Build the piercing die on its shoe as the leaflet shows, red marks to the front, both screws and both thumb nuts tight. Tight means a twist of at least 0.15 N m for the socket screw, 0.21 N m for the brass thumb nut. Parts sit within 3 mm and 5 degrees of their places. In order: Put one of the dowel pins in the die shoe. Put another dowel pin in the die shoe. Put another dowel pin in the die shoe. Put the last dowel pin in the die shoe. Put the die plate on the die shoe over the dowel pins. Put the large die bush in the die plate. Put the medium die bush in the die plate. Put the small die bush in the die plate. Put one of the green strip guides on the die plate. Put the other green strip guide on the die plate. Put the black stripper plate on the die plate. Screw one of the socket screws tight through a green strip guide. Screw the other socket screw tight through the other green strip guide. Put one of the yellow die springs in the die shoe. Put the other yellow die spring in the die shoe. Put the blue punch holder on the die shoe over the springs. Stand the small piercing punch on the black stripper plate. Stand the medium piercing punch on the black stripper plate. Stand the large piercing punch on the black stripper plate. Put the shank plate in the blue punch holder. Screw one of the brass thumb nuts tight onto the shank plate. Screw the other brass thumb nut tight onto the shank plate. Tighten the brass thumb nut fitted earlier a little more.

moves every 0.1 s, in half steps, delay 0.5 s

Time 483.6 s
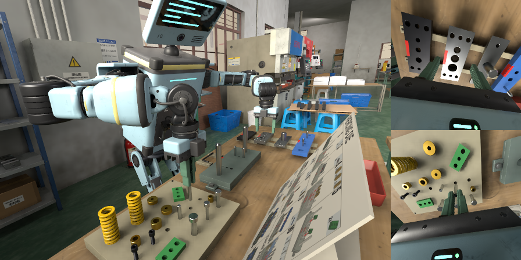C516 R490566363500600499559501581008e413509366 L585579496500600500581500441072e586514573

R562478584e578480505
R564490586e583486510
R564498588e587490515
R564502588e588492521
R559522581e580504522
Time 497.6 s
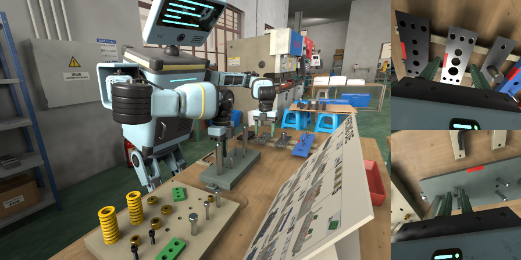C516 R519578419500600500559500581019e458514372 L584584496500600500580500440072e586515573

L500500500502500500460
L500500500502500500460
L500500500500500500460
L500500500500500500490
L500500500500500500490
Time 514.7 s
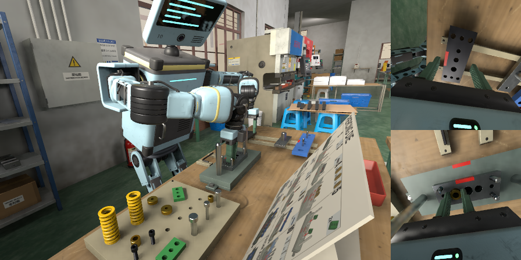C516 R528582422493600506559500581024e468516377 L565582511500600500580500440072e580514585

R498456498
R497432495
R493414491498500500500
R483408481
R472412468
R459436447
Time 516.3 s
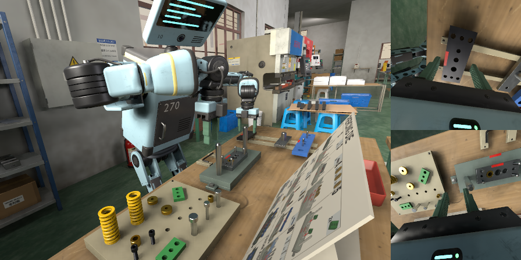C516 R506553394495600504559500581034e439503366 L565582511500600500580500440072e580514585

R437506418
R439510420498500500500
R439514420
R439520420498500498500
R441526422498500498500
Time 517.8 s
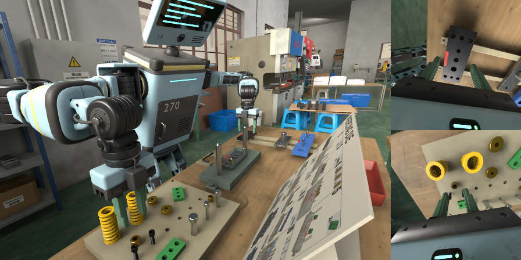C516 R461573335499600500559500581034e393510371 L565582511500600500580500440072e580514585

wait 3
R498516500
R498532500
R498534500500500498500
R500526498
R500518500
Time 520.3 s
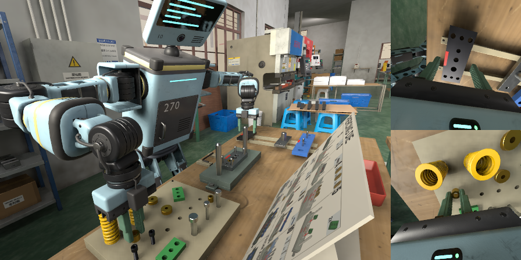C516 R460580336500600499559500581018e393512371 L565582511500600500580500440072e580514585

R561464580504500503500e549488485
R563474582504500503500e559488484
R564480584504500503500e565488485
R566486585504500503500e573492487
R566492587e576490491
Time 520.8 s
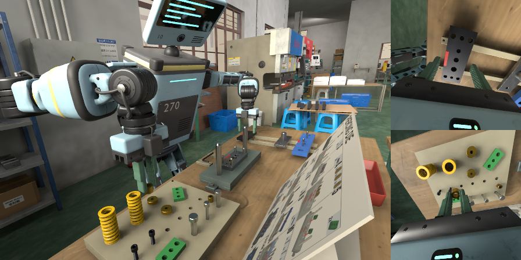C516 R470558348499600500559501581018e396506370 L565582511500600500580500440072e580514585

R564496586502500502500
R566498585502500502500
R566502585504500503500
R566500585
R566500585502500502500e593490514
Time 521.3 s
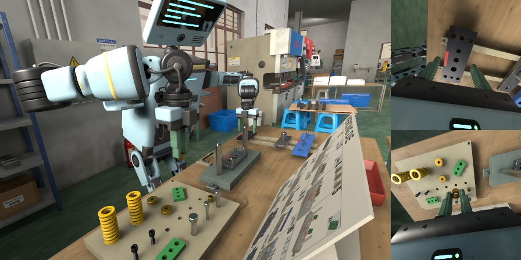C516 R488551371496600503559500581018e413503366 L565582511500600500580500440072e580514585

R566504587504500503500e598488523
R564510584
R565520582502500500500
R561534580502500502500
R554550571502500502500
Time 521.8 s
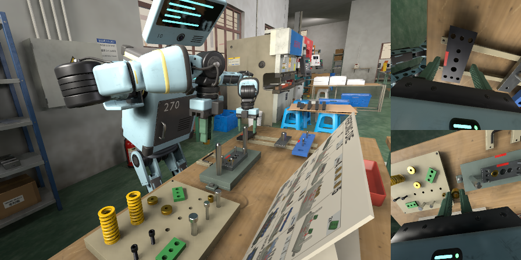C516 R506550395494600504559500581018e437502366 L565582511500600500580500440072e580514585

R546566557502500500500
R533578539e541538524
R519582523e524538516
R509568509e509534507
R504546501
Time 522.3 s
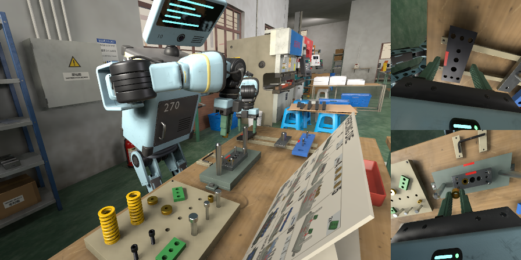C516 R524555418491599506559500581018e463502374 L565582511500600500580500440072e580514585

R500526500
R498512500
R500502500
hold
R500500500
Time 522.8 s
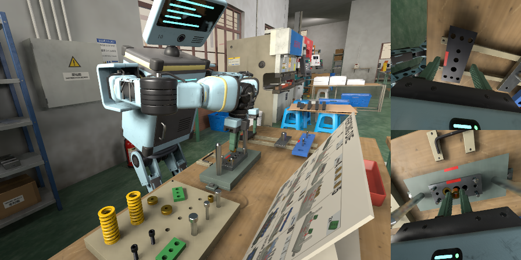C516 R532575429491599507559500581018e474512380 L565582511500600500580500440072e580514585

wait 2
R500502500
R502506500502500502500
R504508499
R502508500
R502506500
hold
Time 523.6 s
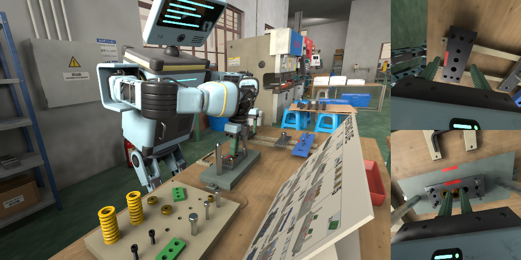C516 R531578428491599507559500581018e474514381 L565582511500600500580500440072e580514585

R502502498
hold
R500502498
hold
hold
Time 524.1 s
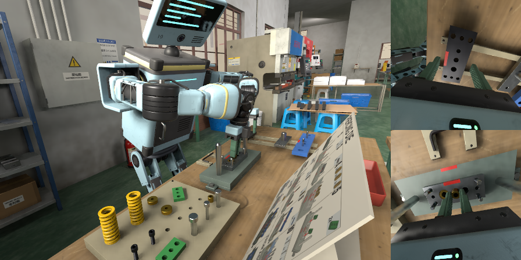C516 R532580428490599508559500581018e474516381 L565582511500600500580500440072e580514585

R498502500
R498504500498500498500
R500508502497500493500
R500508502495500493500
R500504502497500495500
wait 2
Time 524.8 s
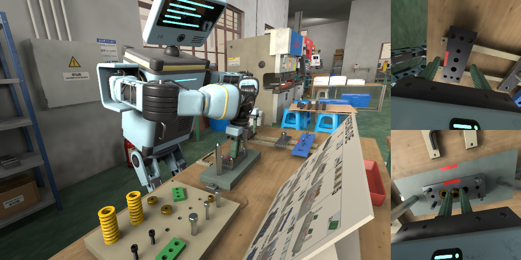C516 R532581428490599508559500581018e474516381 L565582511500600500580500440072e580514585

R500500500500500500515
R500500500500500500511
hold
hold
hold
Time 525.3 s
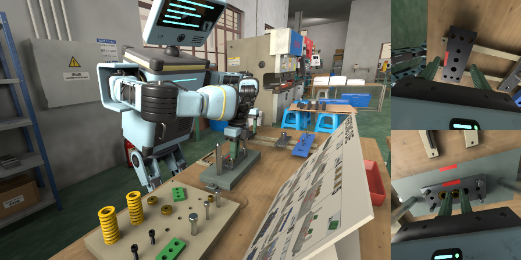C516 R532582428494600505559499581018e473516381 L565582511500600500580500440072e580514585

hold
R498480500
R498456498
R495432491
R491416480e484450487
R481414463e469446479
R473422448498500500500
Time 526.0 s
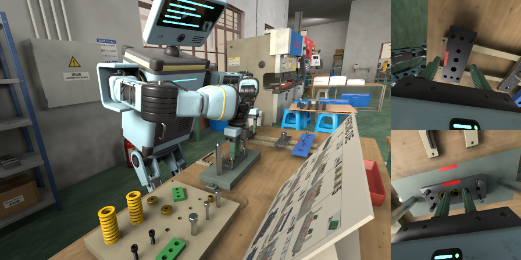C516 R532582428494600505559499581029e473516381 L565582511500600500580500440072e580514585

R464442430498500498500
R462458417498500498500
R457478411498500500500
R455490408496500497500
R457500409e425498477
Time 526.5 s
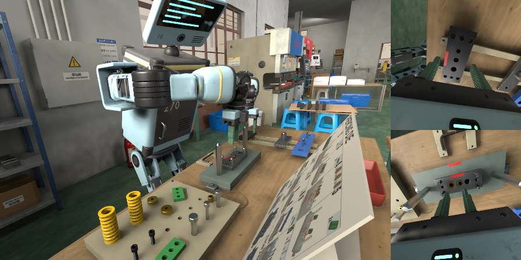C516 R530563424495600505559499581029e469506377 L565582511500600500580500440072e580514585

R457506409498500498500e430498484
R457514409496500497500
R459526411
R461544419498500500500
R468556431498500498500
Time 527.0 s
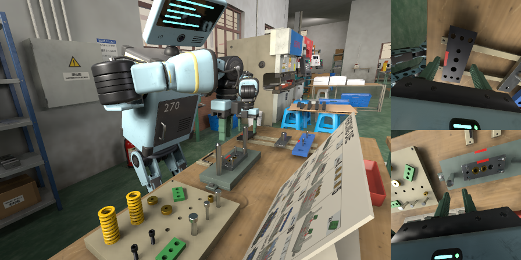C516 R519553401497600503559499581029e450502369 L565582511500600500580500440072e580514585

R479570450
R486576470
R494562487
R501542496e500510500
R502524500
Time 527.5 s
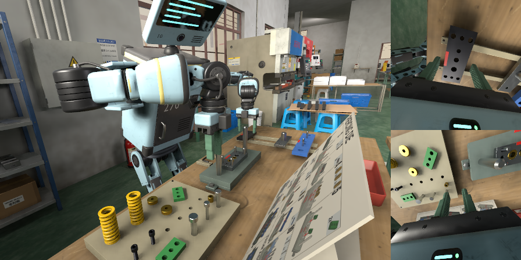C516 R507559376499600501559500581029e432505365 L565582511500600500580500440072e580514585

R500510500
hold
hold
hold
hold
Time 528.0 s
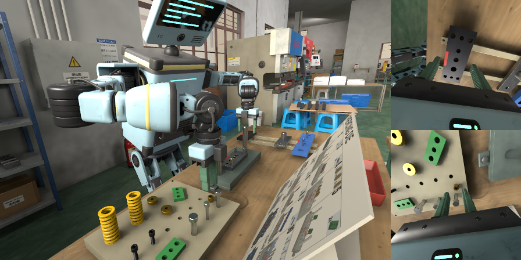C516 R504576369499600500559500581029e427512365 L565582511500600500580500440072e580514585

hold
R500516502
R500530502
R502534502498500500500
R502528500
R500516500
R500508500
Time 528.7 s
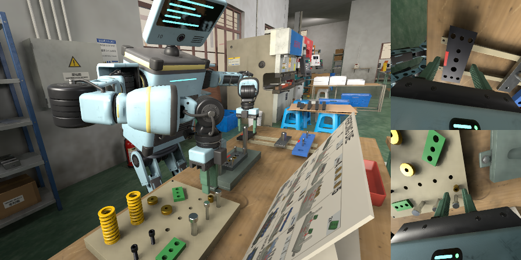C516 R504578369500600500559500581029e427512365 L565582511500600500580500440072e580514585

hold
hold
R500500500500500500471
hold
hold
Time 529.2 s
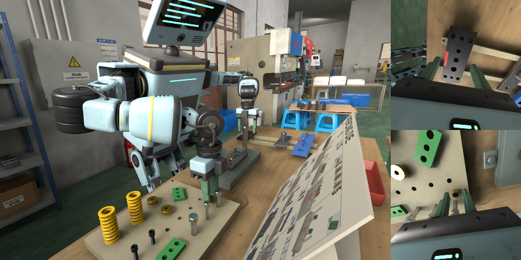C516 R504585369500600499559501581029e428515365 L565582511500600500580500440072e580514585

hold
hold
hold
R500480500
R500456502
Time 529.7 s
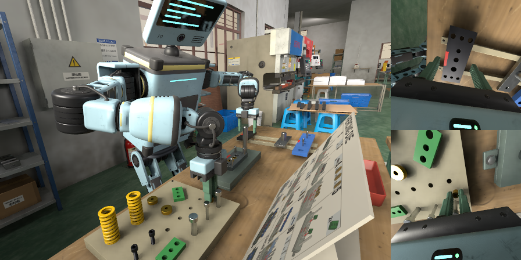C516 R504585369500600499559501581014e428516365 L565582511500600500580500440072e580514585

R503430507
R506414515e504462499
R514410530502500502500e516458500
R522414546e530462502
R529426561501500504500e544468504
R536442572503500505500e556474506
R541460581503500505500e563480509
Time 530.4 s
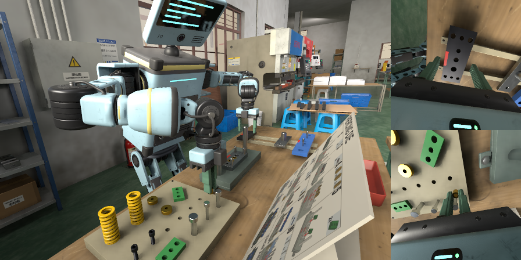C516 R504576370500600499559501581014e428513365 L565582511500600500580500440072e580514585

R544474587503500505500e571484515
R545484592504500503500e576486521
R545496592504500503500
R545506592503500505500
R545514592503500505500
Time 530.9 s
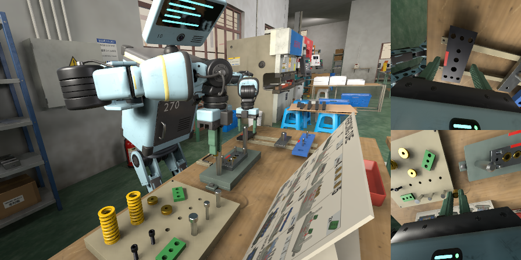C516 R511555383498600501559501581014e437503366 L565582511500600500580500440072e580514585

R546524588504500503500
R542536583504500503500
R536552572504500503500e559522537
R530564559e548528531
R520574539502500500500e533538523
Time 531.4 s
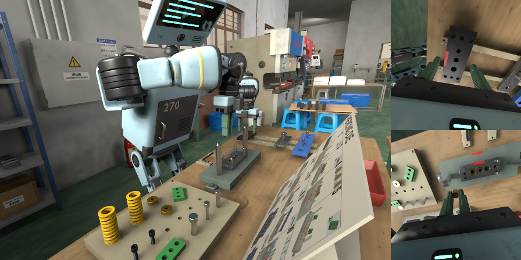C516 R523551409493600504559501581014e458500372 L565582511500600500580500440072e580514585

R511578522e518542515
R507562509
R502544502
R500524500
R500510500
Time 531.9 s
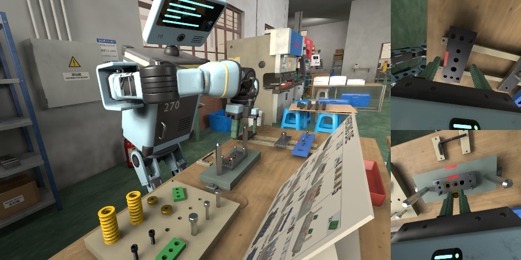C516 R534563430490599507559500581014e476506382 L565582511500600500580500440072e580514585

hold
hold
R500500498
hold
hold
